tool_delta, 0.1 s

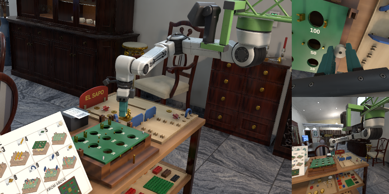R -58 576 1336, 1 100 1, 14 -1 99, 26. Base. Camera 720, 3 35 94, 100 -8 0

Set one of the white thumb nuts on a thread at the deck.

R499447501501501493486 B500500500
